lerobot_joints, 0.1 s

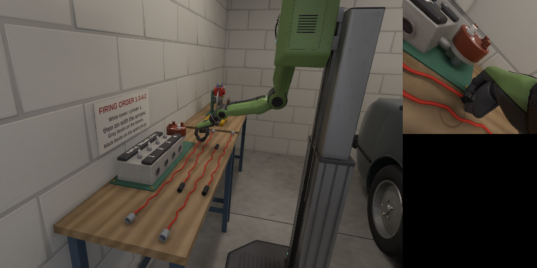R joints -2 16 77 -34 10, 477 -315 35, 8 -17 -98, 99 -11 10, 8, tips 14 35 123, 23 58 124, 6 59 124, -10 41 59. Torso joints 881. Base. Camera 149 983 516, 23 -92 -32, -97 -26 3
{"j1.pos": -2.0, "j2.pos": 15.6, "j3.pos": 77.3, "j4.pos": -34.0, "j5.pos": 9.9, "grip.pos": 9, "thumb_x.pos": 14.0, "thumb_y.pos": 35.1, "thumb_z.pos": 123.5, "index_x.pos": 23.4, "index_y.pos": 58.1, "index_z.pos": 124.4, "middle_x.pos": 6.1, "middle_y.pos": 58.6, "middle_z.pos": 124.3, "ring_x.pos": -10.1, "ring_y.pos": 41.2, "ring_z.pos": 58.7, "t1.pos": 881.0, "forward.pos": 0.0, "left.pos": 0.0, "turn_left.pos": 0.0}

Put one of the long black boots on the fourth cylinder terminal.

{"j1.pos": -4.4, "j2.pos": 16.7, "j3.pos": 85.4, "j4.pos": -36.7, "j5.pos": 17.4, "grip.pos": 0, "thumb_x.pos": 17.7, "thumb_y.pos": 60.3, "thumb_z.pos": 112.8, "index_x.pos": 21.3, "index_y.pos": 47.6, "index_z.pos": 120.4, "middle_x.pos": 5.5, "middle_y.pos": 47.2, "middle_z.pos": 119.1, "ring_x.pos": -10.1, "ring_y.pos": 42.1, "ring_z.pos": 56.0, "t1.pos": 881.1, "forward.pos": -0.1, "left.pos": 0.0, "turn_left.pos": 0.0}
